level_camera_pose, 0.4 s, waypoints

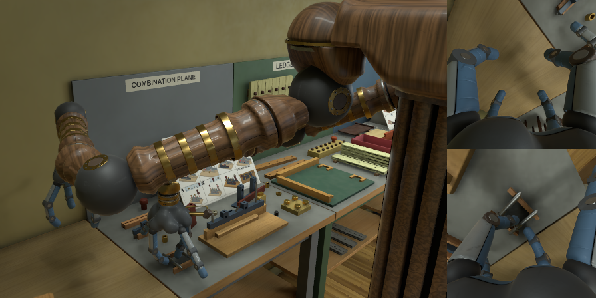R -147 694 1009, 1 100 0, -73 1 -68, 22, tips 0 -21 179, 146 0 157, 0 20 179, -146 0 158. L -400 559 1024, 0 100 0, 73 0 68, 128, tips 0 74 178, 74 0 179, 0 -74 179, -74 0 179. Base. Camera 728, 0 33 94, 100 -1 0
R463673502501600500427501432022t500500500i500500500m500500500r500500500 L400640506500600500573500568128t500500500i500500500m500500500r500500500 B500500500

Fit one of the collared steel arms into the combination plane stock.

R463676502500600500427500432021t500500499r499500500 Lr500500501
